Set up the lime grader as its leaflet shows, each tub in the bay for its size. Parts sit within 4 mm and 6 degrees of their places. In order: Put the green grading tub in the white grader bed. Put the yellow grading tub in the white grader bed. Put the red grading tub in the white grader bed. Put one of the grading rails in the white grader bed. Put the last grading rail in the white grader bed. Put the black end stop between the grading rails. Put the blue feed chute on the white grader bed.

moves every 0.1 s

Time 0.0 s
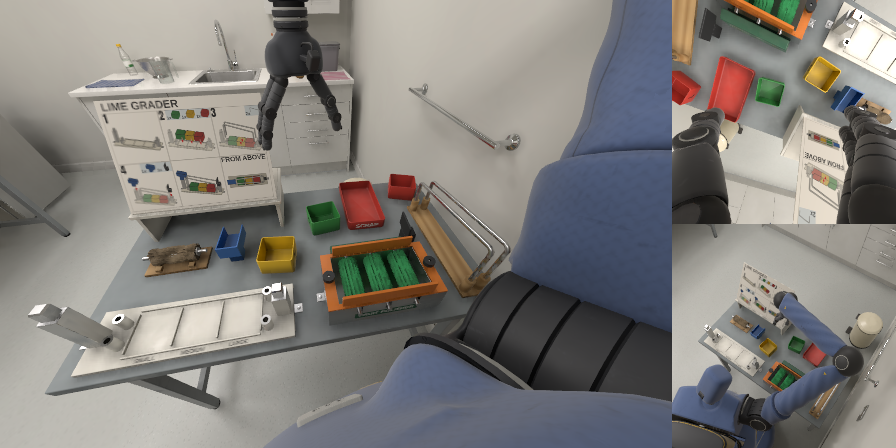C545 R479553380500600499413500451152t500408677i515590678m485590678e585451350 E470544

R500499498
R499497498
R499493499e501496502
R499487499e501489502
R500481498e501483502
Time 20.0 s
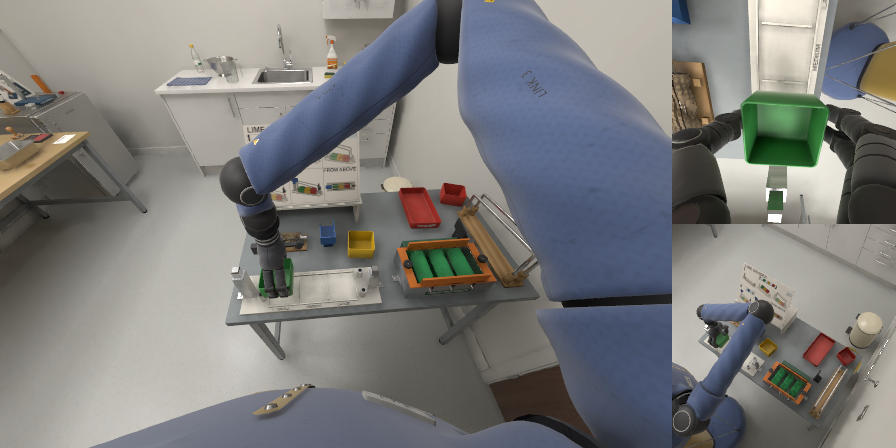C548 R457654336500600500508500400095t500441677i515558678m485558678e544508361 E506548

R497505497
hold
hold
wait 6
R500500499
hold
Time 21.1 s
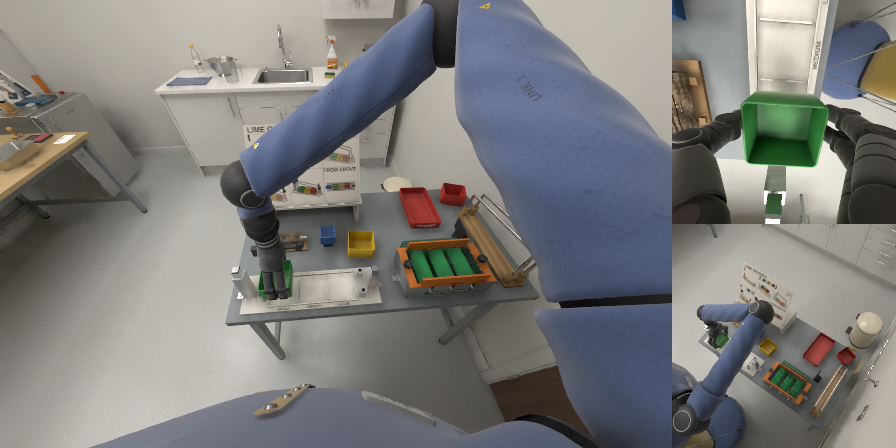C548 R456655336500600500508500400095t500441677i515558678m485558678e544510361 E506548

hold
hold
R500507501
R501516501
R502521502e498514504
R502520502
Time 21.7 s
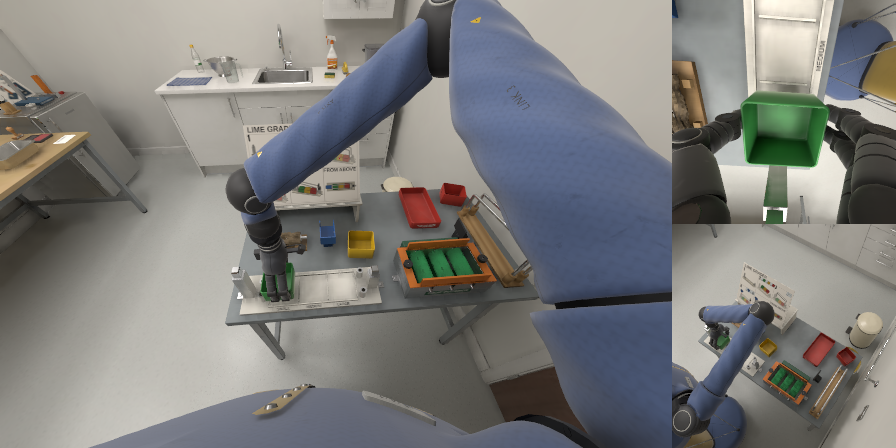C548 R457661337500600500508500400095t500441677i515558678m485558678e543514362 E506548

R501517501
R501513500501500501500
R501507499
R500502499
R499499499500500500500
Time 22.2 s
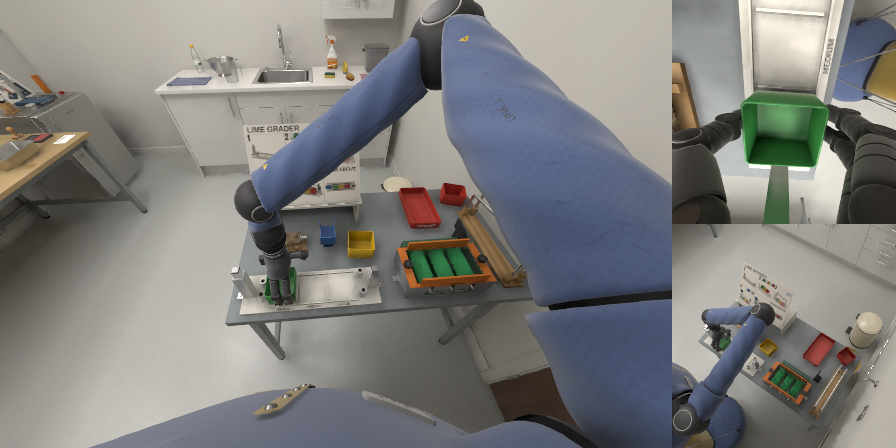C548 R458667337499600501508501400095t500441677i515558678m485558678e543519363 E506548

hold
hold
R500500500
R501501500
R501502500500500501500
R500503499
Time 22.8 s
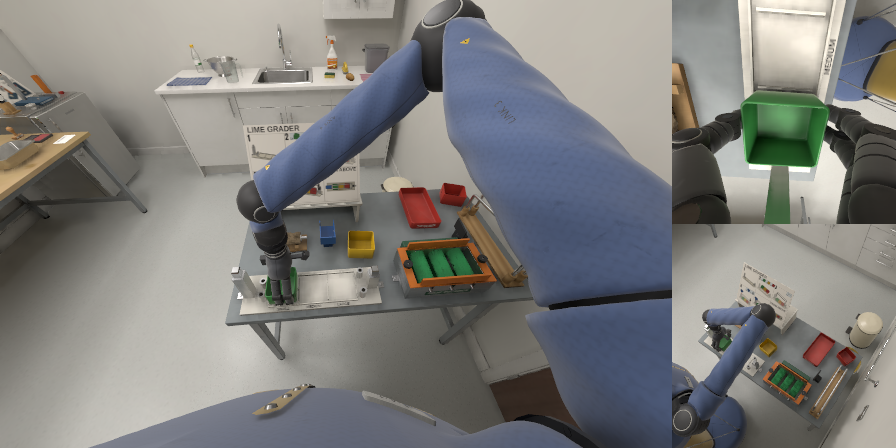C548 R458668337499600500508501400095t500441677i515558678m485558678e544519364 E506548

R499504499
R499504499
R499504499
R499504499
hold
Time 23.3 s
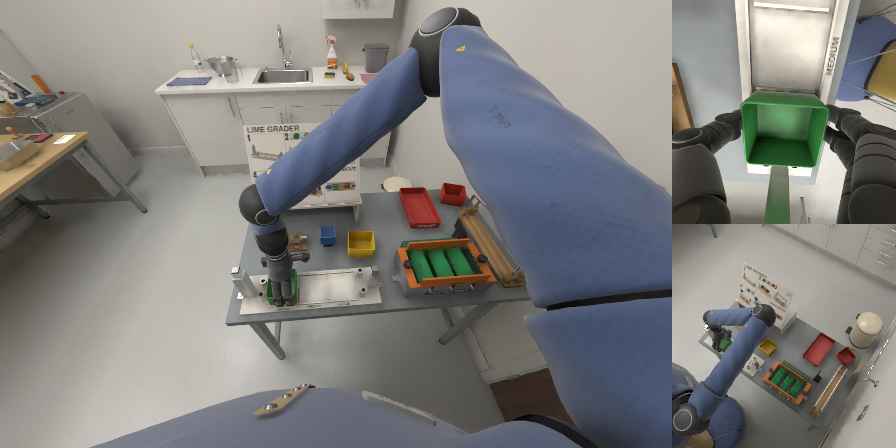C548 R458671337498600500508500400095t500441677i515558678m485558678e543522364 E506548

R499501499
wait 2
R499500499t500508500i500493500m500494500
Rt500500499i500499500m500499500
R499499499t500499500i500502500m500502500
Rt500498500i500503500m500503500
R500498499t500497500i500504500m500504500
R500496499t500492500i500508500m500508500
R499489499i500506500m500506500
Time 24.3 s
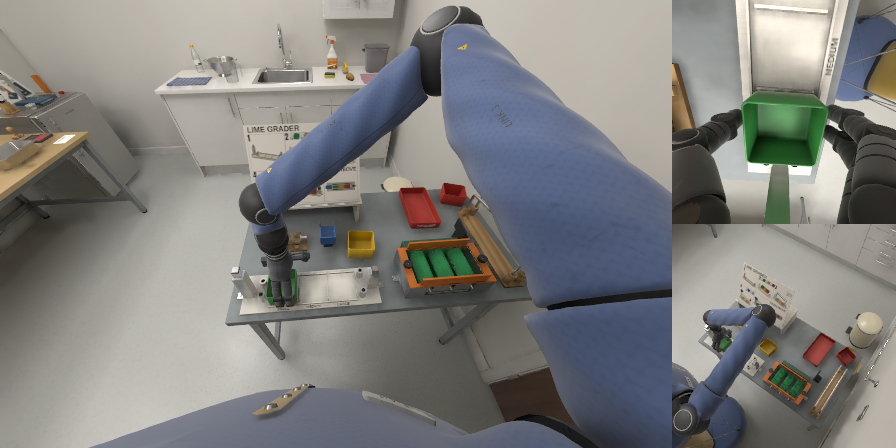C548 R458670337498600500508500400108t500434676i515565678m485565678e544521364 E506548

R500481499
R503473501500497499500e508478495
R509469506500494499500e516472494
R521472515500486500500e529472493
R534479524500478500500
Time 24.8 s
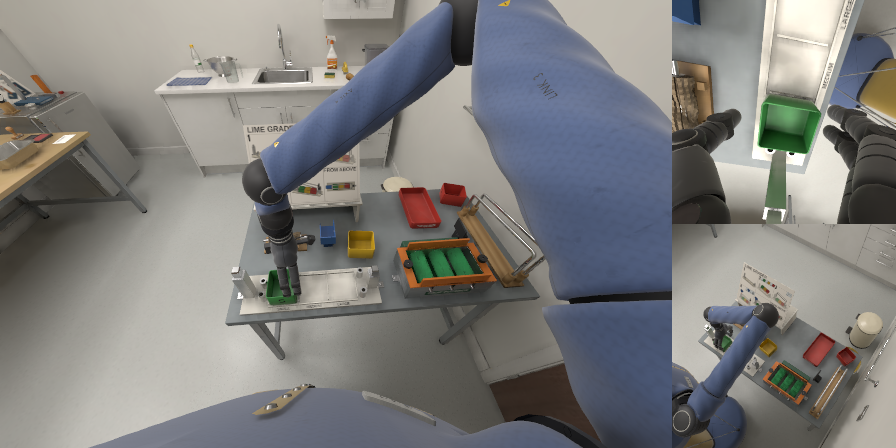C548 R465656342499600501524501403113t500431676i515567678m485567678e551509361 E506548

R542486529500473499500
R544490531500472499500
R543494531500472499500e540485492
R542496530500472499500e536485491
R542496530500471499500e535486490
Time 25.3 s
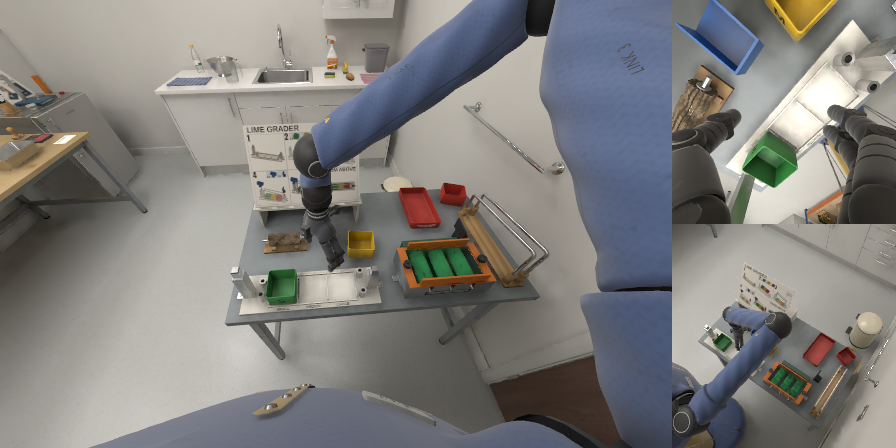C548 R488652359499600500570501428113t500431676i515567678m485567678e573499357 E506548

R543497530500471499500
R543497531501472499500
R541498530501473499500
R538497527500475499500e535505494
R534498523500477499500e537512496
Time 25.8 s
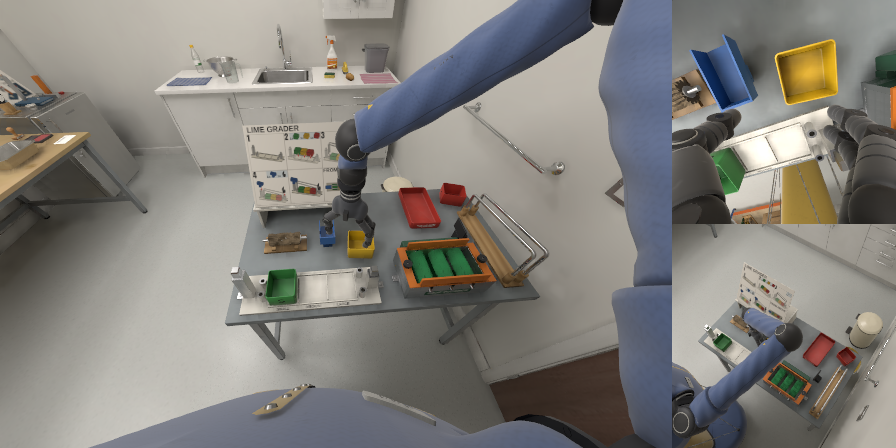C548 R511652375500600499596500471113t500431676i515567678m485567678e591496351 E506548

R529499521501481500500e535519497
R524498518501484499500e528516497
R518498513500487499500e517508497
R513498509500490499500e508500497
R507498505
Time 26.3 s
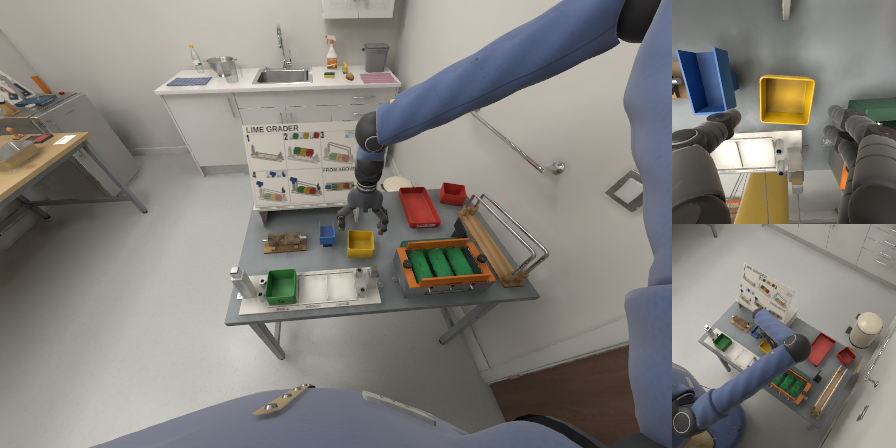C548 R522651383500600500600500496113t500431676i515567678m485567678e603500349 E506548

hold
R499499499
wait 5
R498498499
hold
hold
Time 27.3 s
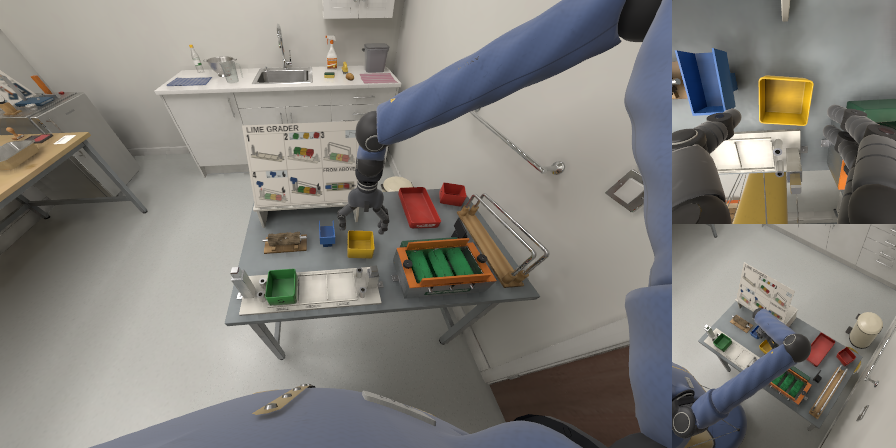C548 R522651383500600500600500496113t500431676i515567678m485567678e603499349 E506548

hold
R499508499
R499517499e506525508
R499524500e511537510
R500527501
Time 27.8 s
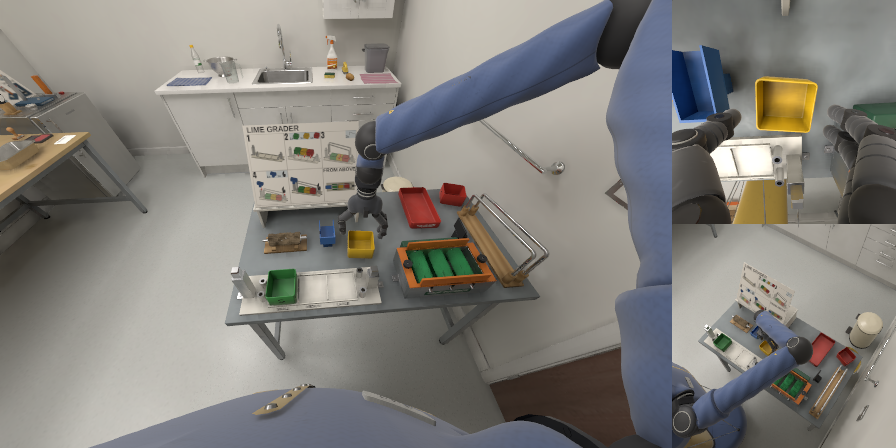C548 R522659383500600499600500496113t500431676i515567678m485567678e605508352 E506548

R500527500
R498523499
R498519499
R499516499
R500513499
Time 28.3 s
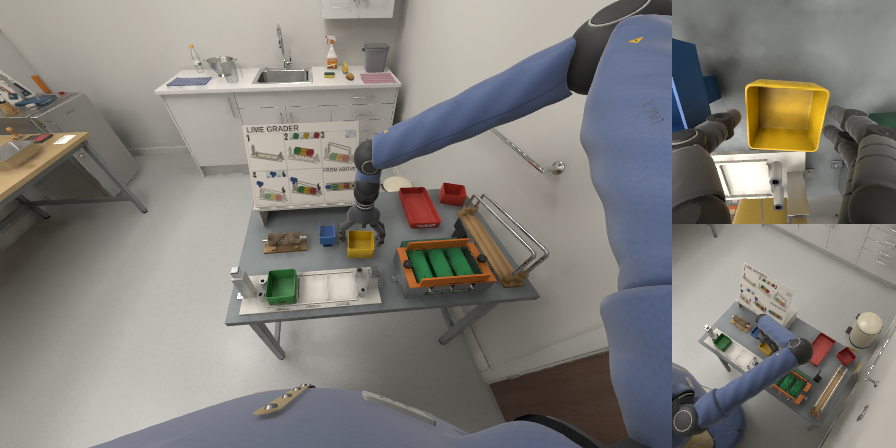C548 R522671383500600500600500496113t500431676i515567678m485567678e604518355 E506548

R500510499
hold
hold
hold
R499499499
Rt500508500i500496500m500496500
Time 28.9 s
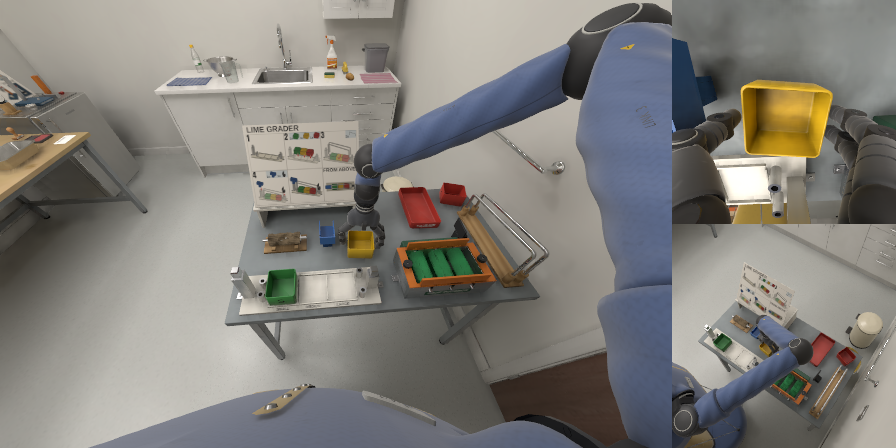C548 R522673383500600500600500496113t500431676i515567678m485567678e604520356 E506548

Rt500509500i500488500m500489500
Rt500507500m500489500
Rt500501500i500501500m500501500
Rt500504500i500499500m500499500
Rt500513500i500492500m500492500
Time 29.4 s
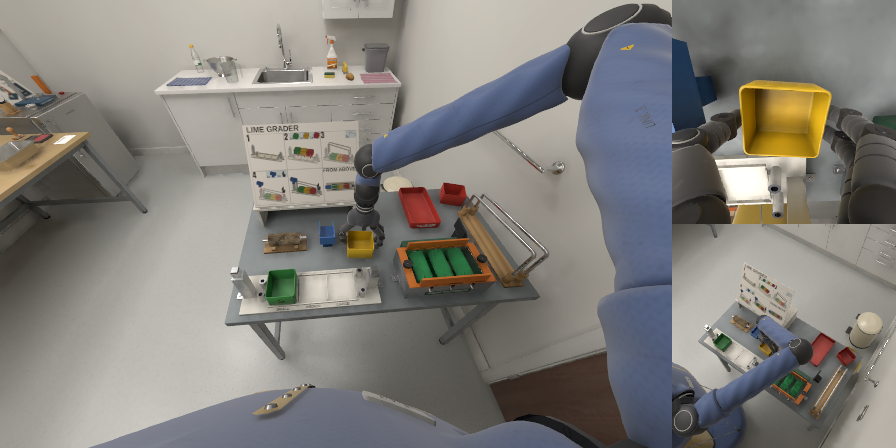C548 R522673383500600500600500496100t500438676i515560678m485561678e604520356 E506548

Rt500523499i500482499m500482499
Ri500482500
R499497500t500523498i500481499m500481499
R499488499m500482499
R498478498t500522498i500483499m500483499
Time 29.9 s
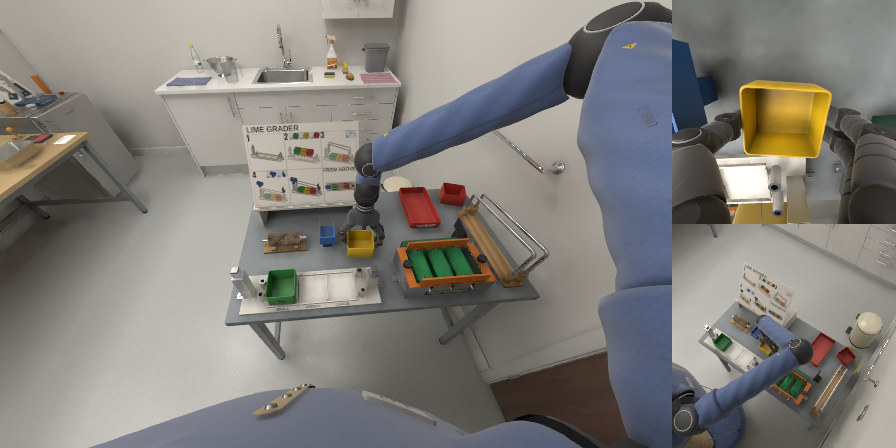C548 R522673383500600500600500496094t500441677i515558678m485558678e604519355 E506548

R496466496500502500500t500520498i500484499m500484499e503479493
R494458494500505500500t500519499i500485500m500486500e503474491
R487454488500511500500t500517499i500486500m500487500e501474491
R480455481500517500500t500516500i500487500e497478493
R473462473500524500500m500488500e492484497
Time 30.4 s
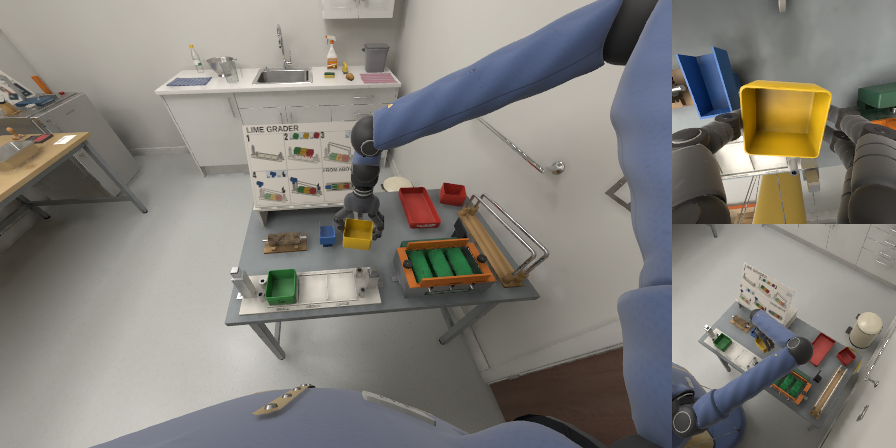C548 R517651378500600501598501480094t500441677i515558678m485558678e605505351 E506548

R467472468499529500500e486491502
R464484464499532500500
R462492463499534500500t500516499
R462499462499534500500
R462503463499534500500e469512513
